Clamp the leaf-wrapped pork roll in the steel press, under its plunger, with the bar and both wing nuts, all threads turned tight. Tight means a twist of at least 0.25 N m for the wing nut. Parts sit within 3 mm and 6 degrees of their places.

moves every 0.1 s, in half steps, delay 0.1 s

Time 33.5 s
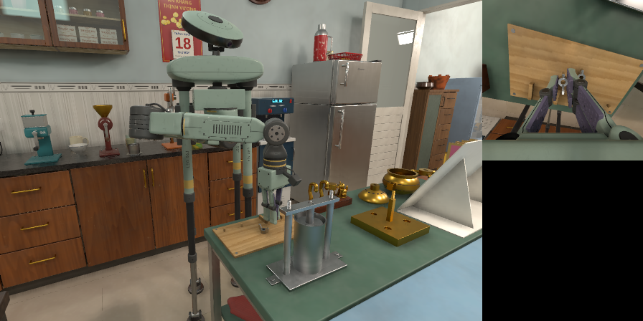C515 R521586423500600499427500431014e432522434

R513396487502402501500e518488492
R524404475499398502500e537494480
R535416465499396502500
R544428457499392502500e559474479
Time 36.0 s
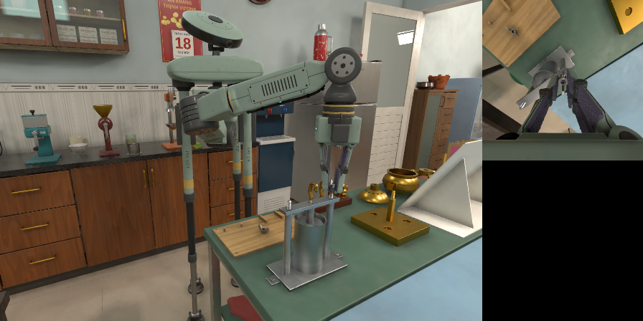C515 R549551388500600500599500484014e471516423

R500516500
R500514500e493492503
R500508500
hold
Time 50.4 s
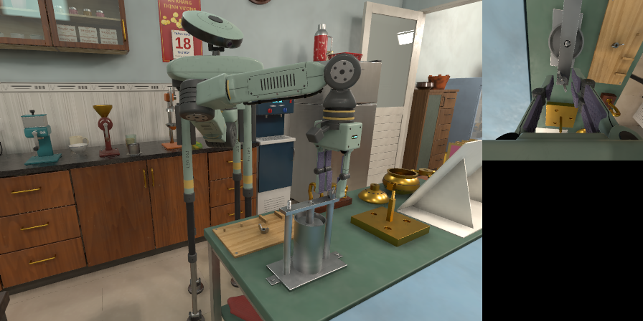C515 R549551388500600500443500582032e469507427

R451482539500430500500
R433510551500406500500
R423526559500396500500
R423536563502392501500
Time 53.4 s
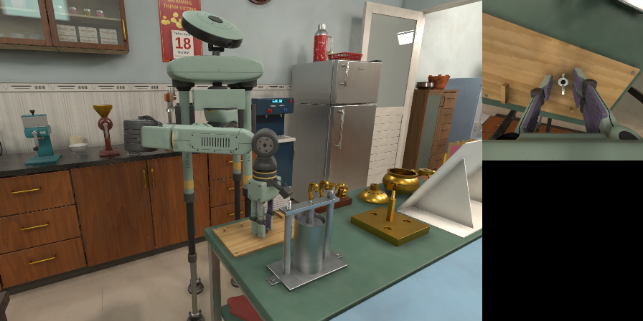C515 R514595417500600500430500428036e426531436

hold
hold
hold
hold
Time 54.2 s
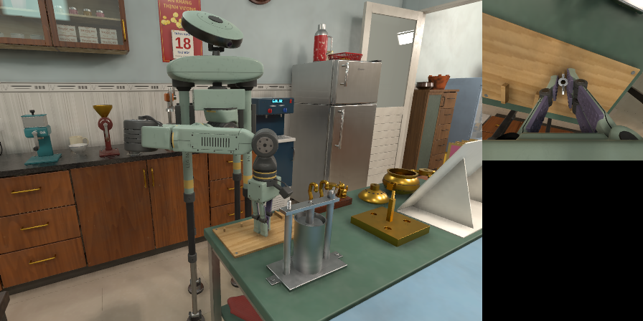C515 R514595417500600500430500428014e426531436

hold
R500470500
R500436500500494500500
R500410500500466500500
R499398497500436500500
R500398484500420500500
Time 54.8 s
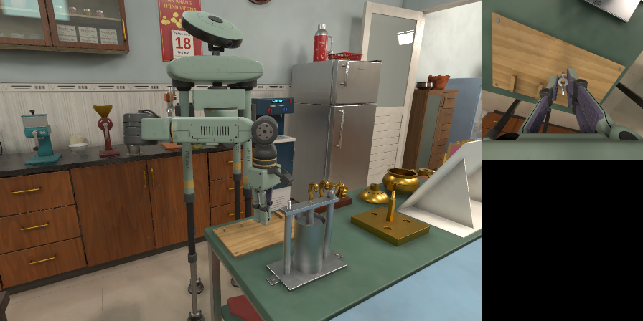C515 R514581417500600500442500418014e426525438

R502402469502414501500e521464496
R505414449501408503500e527460493
R507424434499400502500e532456493
R507430422500400500500e536462491
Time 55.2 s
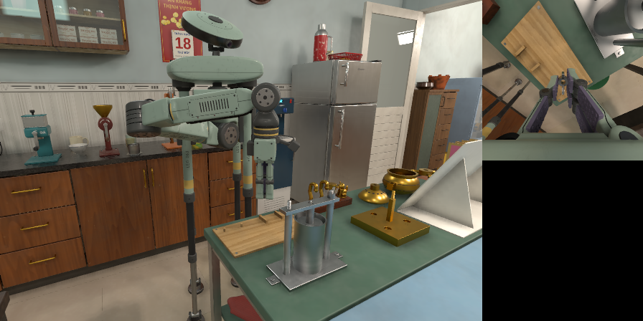C515 R514563412500600500492500400014e429519437

R507436418500404500500e543480482
R508440412498404499500e551488477
R515448409497406501500e558474481
R526464409497420501500e569478478
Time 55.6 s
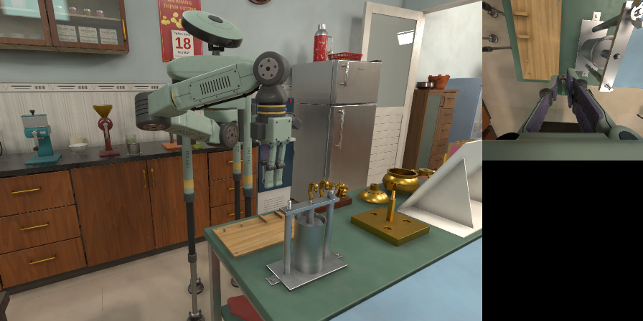C515 R516549395500600501559501419014e438514433

R534480411497436501500
R533502429497456501500
R524514452497470501500
R512518477497484501500
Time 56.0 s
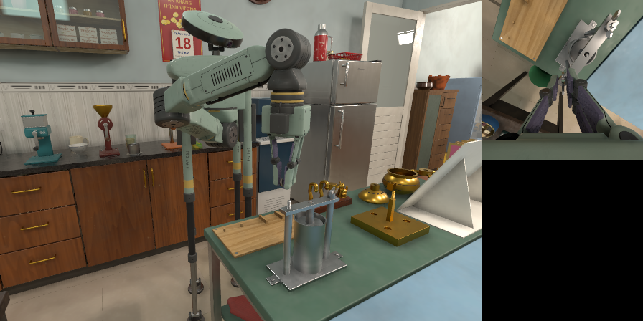C515 R521545377500600501589501455014e453512428

R505518491
R501512498498500499500
R500508500
hold
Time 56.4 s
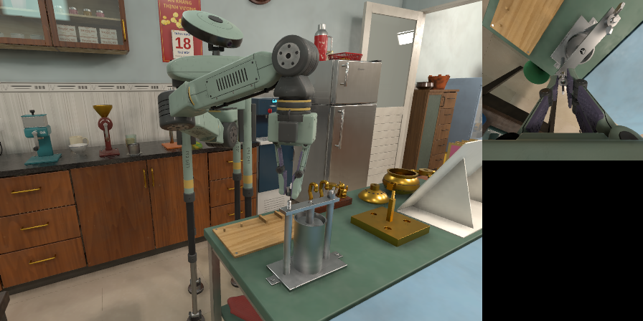C515 R523548374500600500592500462014e455514427

hold
hold
R500508500
R500514500
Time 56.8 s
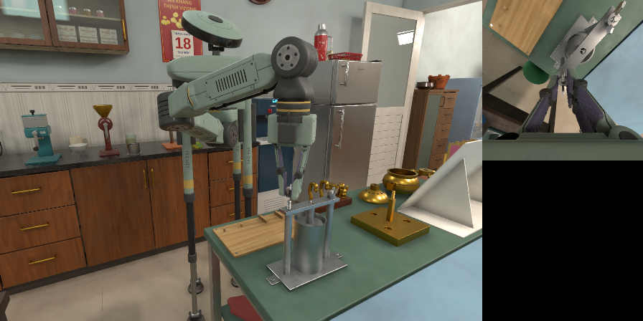C515 R523548374500600500592500461014e454514427

R500518500
R500518500
R500520500
R500520500
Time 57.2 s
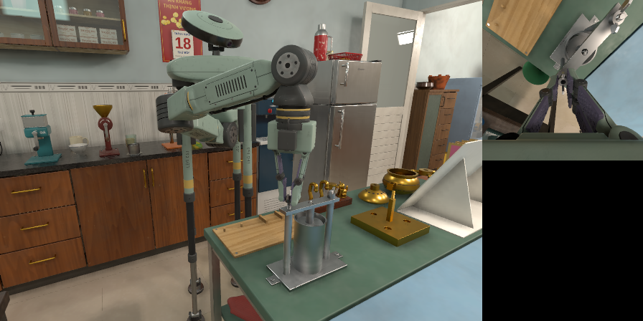C515 R523552374500600500592500461014e453516427

R500514500
hold
hold
R500502500500542500500
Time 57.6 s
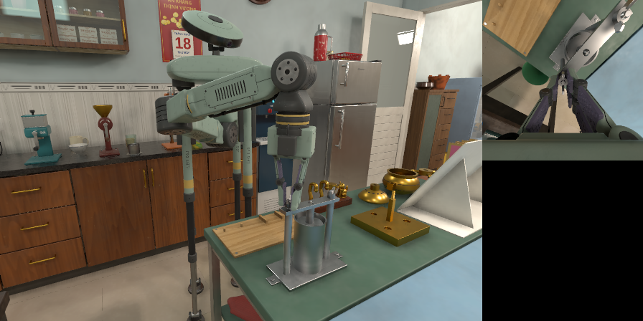C515 R523554374500600500592500461014e453517426

R500502500500586500500
R500502500500608500500
R500502500500608500500
R500502500500608500500
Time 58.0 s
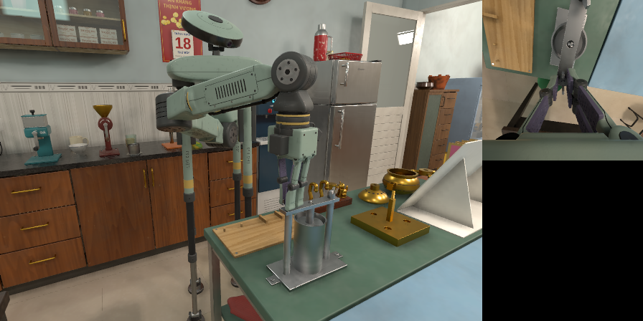C515 R523554374500600500556500417014e453515427

R500502500500610500500
R500502500500608500500
R500502500500610500500
R500502500500610500500
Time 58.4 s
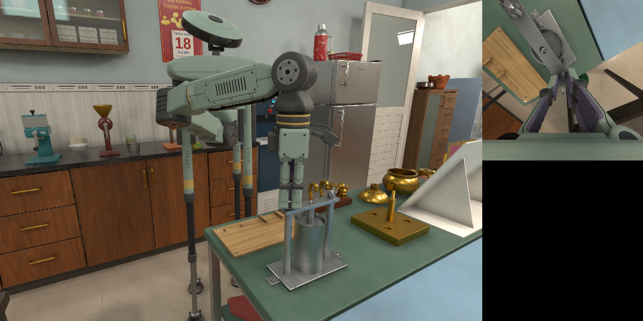C515 R523554374500600500481500402014e453511428

R500500500500602500511
R500500500500568500500
hold
hold
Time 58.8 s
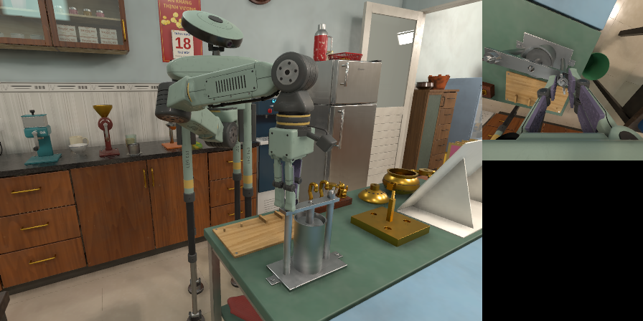C515 R523554374500600500430500429023e453508429

R501500498500500500500
hold
hold
hold
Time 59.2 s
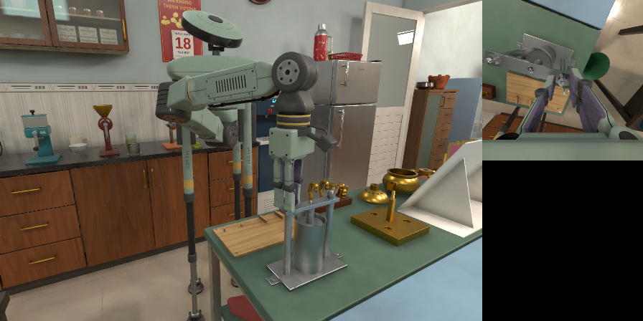C515 R523554374500600500430500429026e453508429

R500492500
R502482501
R502474501
R502472504500500500475
R508480507
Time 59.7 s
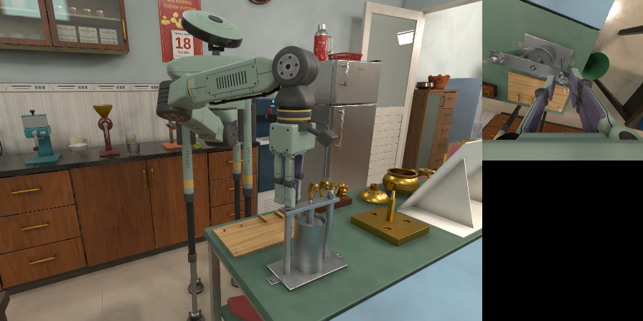C515 R523550374500600500430500429026e454506430

R515490509
R522498511
R523500509
R520504502
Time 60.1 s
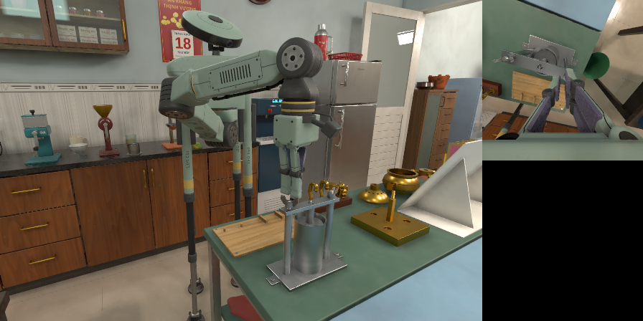C515 R526548376500600500430500429004e456505430

R517508494
R522516483
R524518472
R503514464
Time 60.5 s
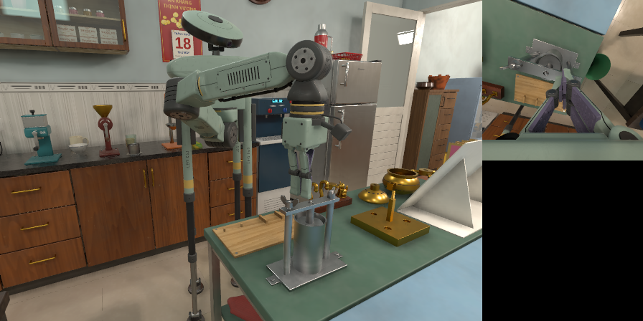C515 R531550374500600500430500429000e462507428

R474506461
R448500474
R435500487
R438500514
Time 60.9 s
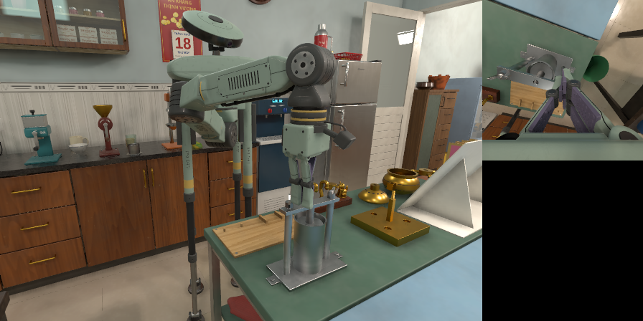C515 R527552368500600501430500429000e461508427

R448498537
R471498553
R489500561
R516500556
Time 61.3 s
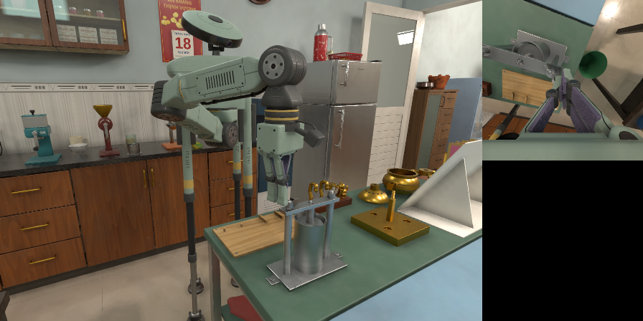C515 R517552374500600500430500429000e449507432

R534500544
R550500506
R557500471
R558502449
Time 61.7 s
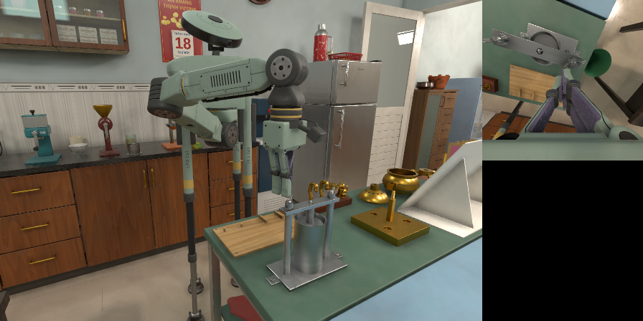C515 R524552381499600500430500429000e453506431

R553502443
R516502449
R479500457
R448500469
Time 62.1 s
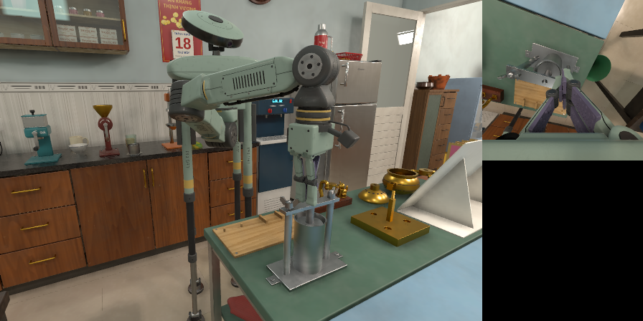C515 R532552372500600501430501429000e463508427

R434500486
R437500512
R447500534
R471500553
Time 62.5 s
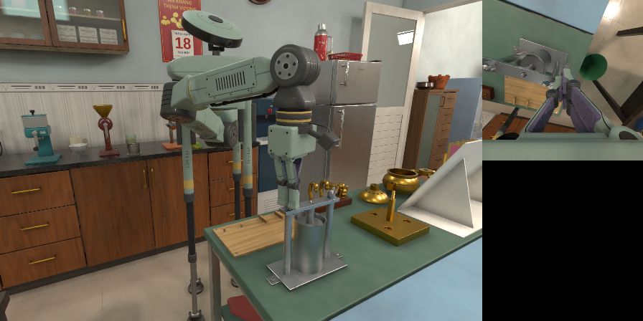C515 R520552370500600500430500429000e452507430

R489500561
R515500558
R534500544
R550500506
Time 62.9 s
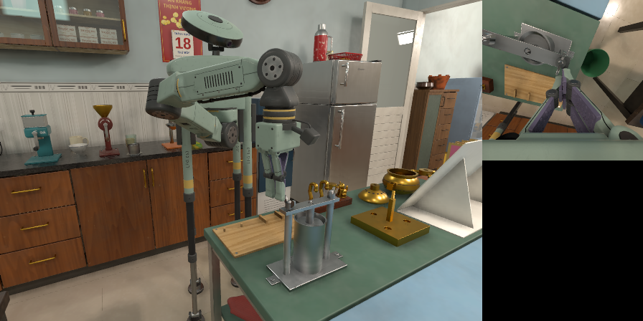C515 R518552380500600499430500429000e446506433

R557500471
R558502449
R553502443
R517502447
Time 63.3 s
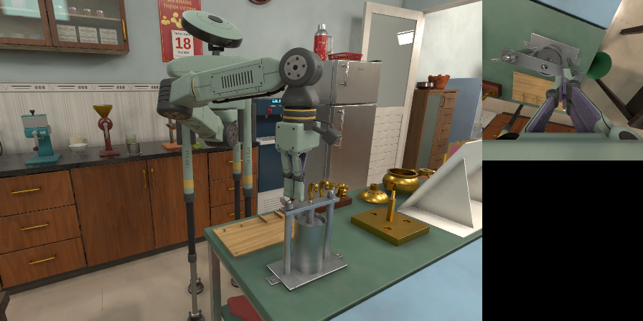C515 R529552377500600500430500429000e457506429

R478500454
R447500471
R435500487
R437500512
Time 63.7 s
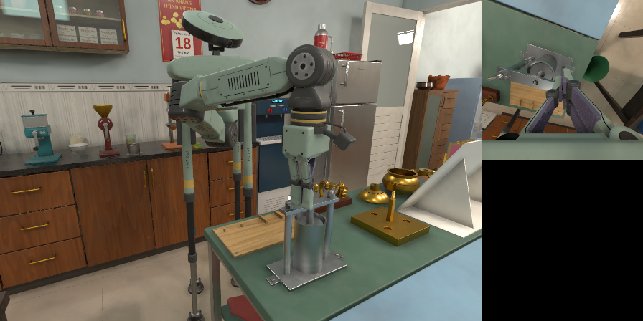C515 R527552369500600501430501429000e461508427

R447500534
R469500552
R489500561
R515500558
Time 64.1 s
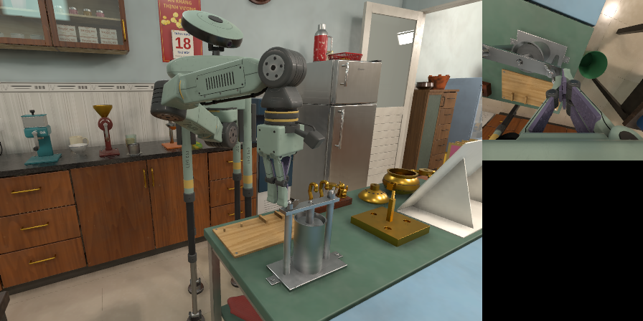C515 R517552376500600500430500429000e447506433

R534500544
R548500505
R558500469
R560502447500500500500
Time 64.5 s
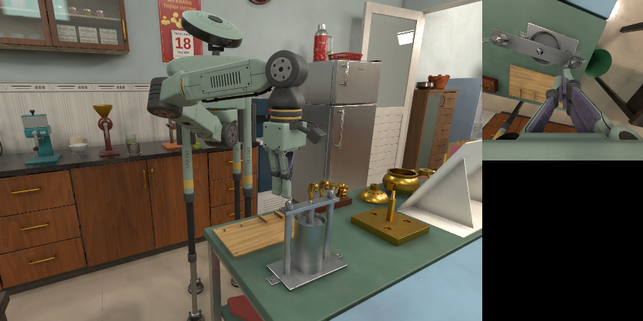C515 R522552382500600500430500429000e449505432

R552502445
R516502449
R477500456
R448500469
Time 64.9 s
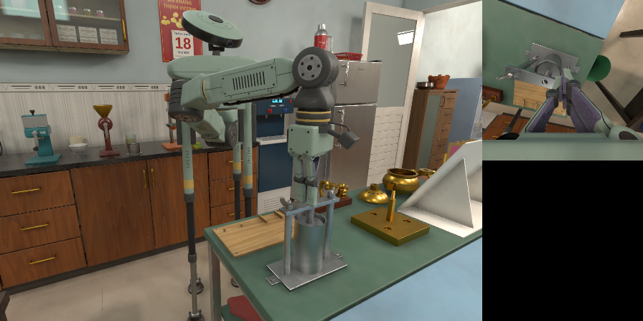C515 R532552372500600501430500429000e463508427

R435500487
R438500514
R449498530
R471488525
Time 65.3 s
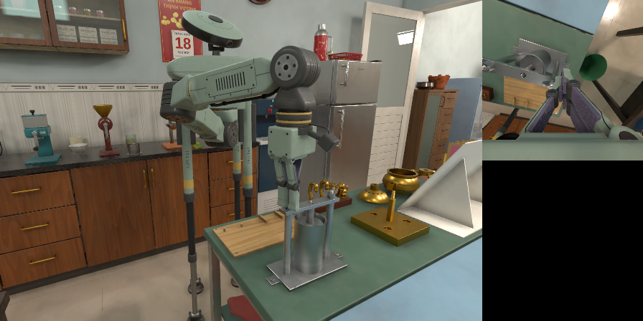C515 R521553369500600500430500429000e455508429

R491478511500498500532
R509480505502484501500
R519490507502470501500
R524498507500464500500
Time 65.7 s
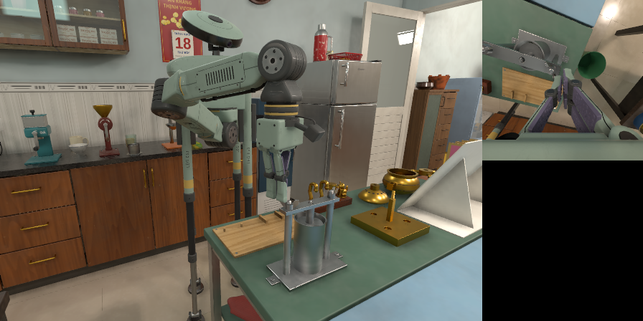C515 R518549373500600499433500426005e451506431

R524500507500462500500
R518500506500462500500
R512500503500466500500
R506500501500480500500
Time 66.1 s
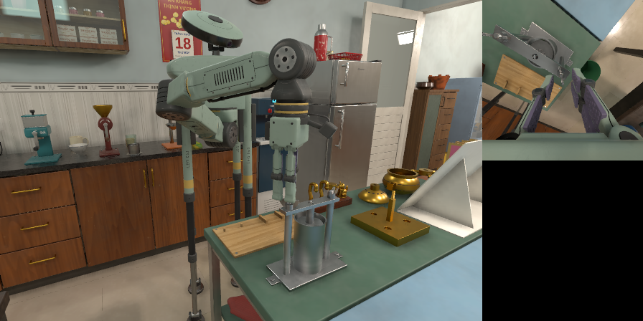C515 R523549374500600500458500409032e454507430

hold
hold
R502500501500500500500
hold
hold
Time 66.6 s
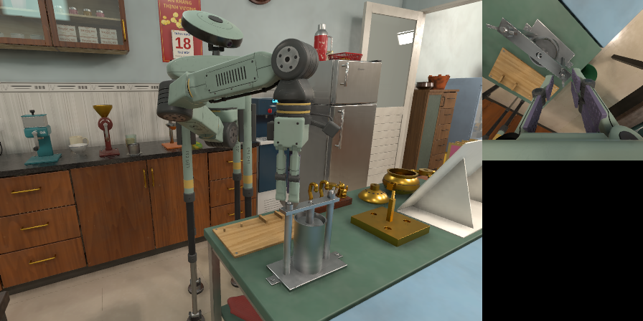C515 R523549374500600500463500407032e454507430

hold
R500508500500494500500
R500518500500486500500
R498524499
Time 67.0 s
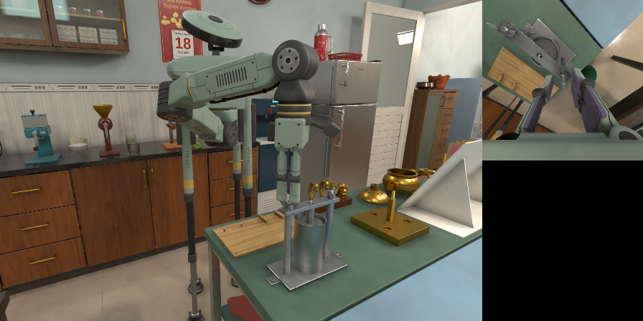C515 R523550374500600500466500406032e454508429

R498524499
R500520500
R500514500
R500508500
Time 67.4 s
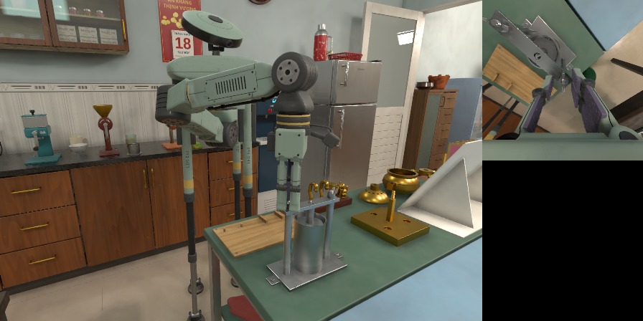C515 R523555374500600500469500405032e453510429

hold
hold
R500500500500500500476
hold
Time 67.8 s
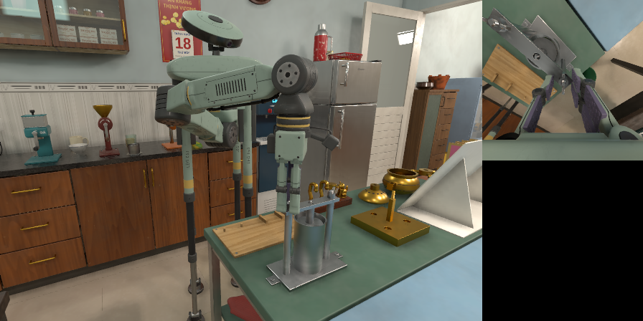C515 R523555374500600500469500405032e453510429

hold
hold
hold
hold
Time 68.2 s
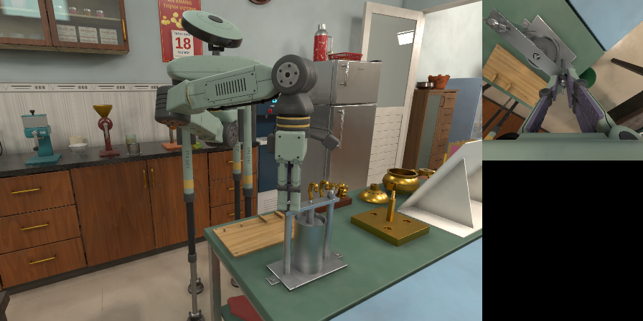C515 R523555374500600500469500405015e453510429

hold
hold
R500500500500506500500
R500500500500536500500
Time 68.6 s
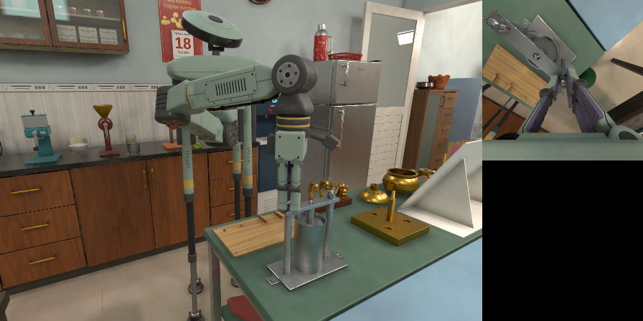C515 R523555374500600500468500405014e453510429

R500500500500570500500
R500500500500588500500
R500500500500590500500
R500500500500590500500
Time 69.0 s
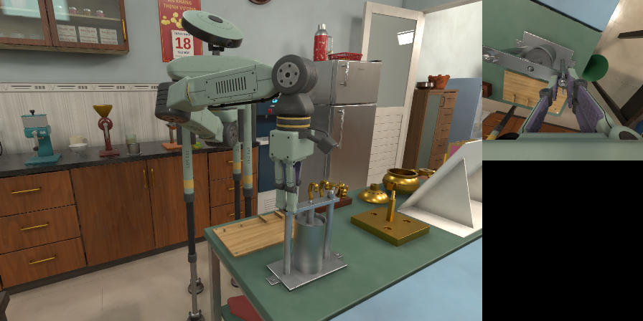C515 R523555374500600500428500431014e453508429

R500500500500592500500e502492504
R500500500500594500500e501502498
R500500500500592500500
R500500500500592500500e500498500
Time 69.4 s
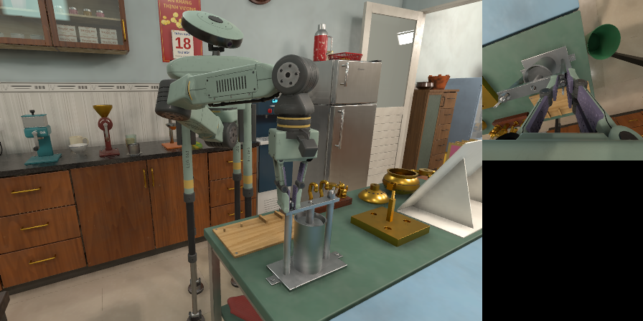C515 R523555374500600500400500490014e454507430

R500500500500592500500e499508497
R500500500500596500500
R500500500500596500500
R500500500500592500500e500502500
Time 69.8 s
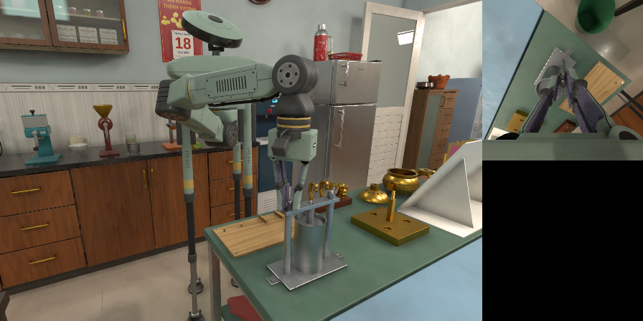C515 R523555374500600500416500554015e454507430

R501498498500582500500e498512496
R501498498500566500500
R501498498500550500500
R501498498500532500500
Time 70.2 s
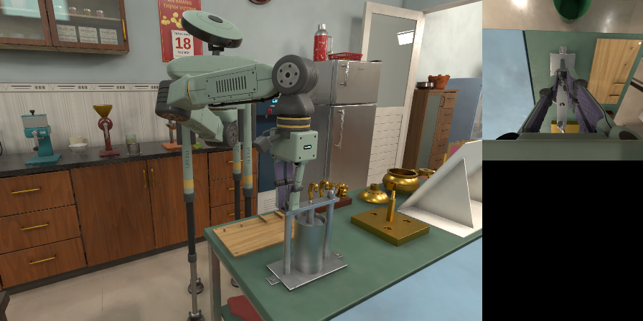C515 R523555374500600500454500589015e454507430

hold
hold
hold
R501500498500502500517
hold
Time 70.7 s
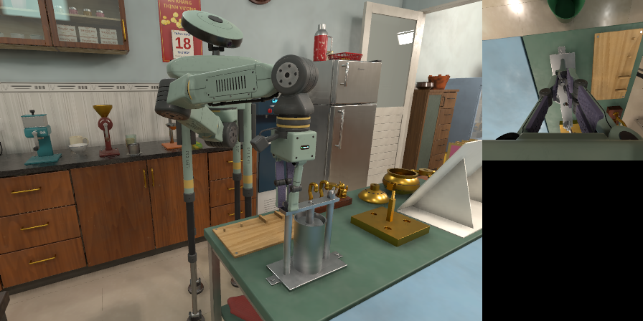C515 R523555374500600500463500593015e453506430

hold
hold
hold
hold
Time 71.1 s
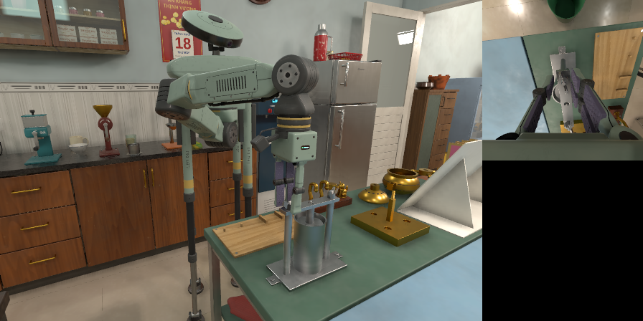C515 R523555374500600500463500593032e454506430

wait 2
R500472500
R499442502500500500538
R496424514494500499500e495474516
R489426531490500497500e471484518
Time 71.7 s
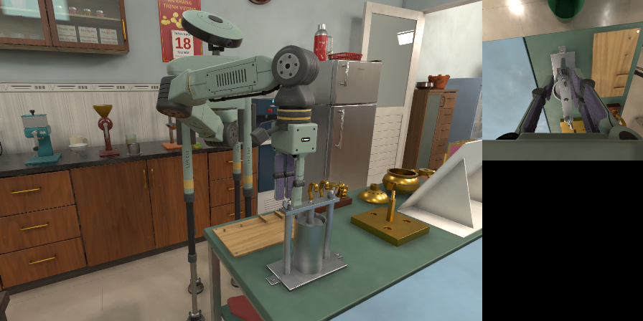C515 R523550374500600500463500593032e455504431

R480436553481500493500e436494525
R474448571473500491500e411500536
R472456579469500489500e404496548
R473460577471500490500e418502544
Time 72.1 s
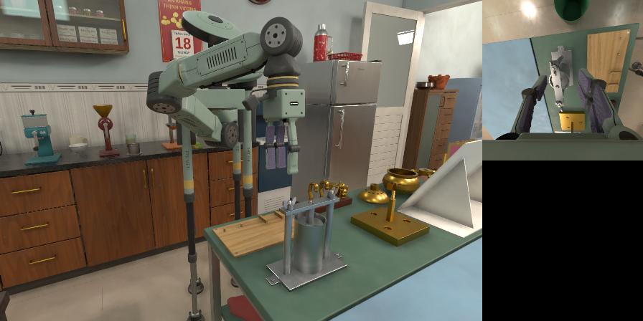C515 R519535386505598483464517592064e438501440

R480472560479500492500e443516525
R486482543487500495500e464518513
R492488525493500496500
R494492518497500498500
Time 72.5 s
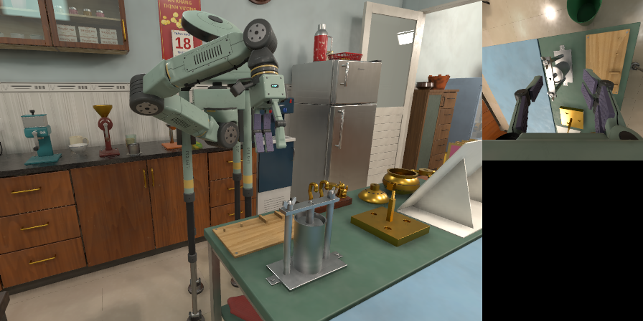C515 R515529398510594469465533588070e429503444

R498496508498500499500
hold
hold
hold
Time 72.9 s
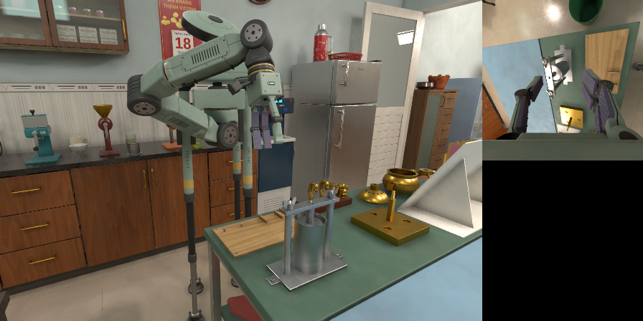C515 R515528399511594467466535587070e428503445

hold
hold
hold
hold
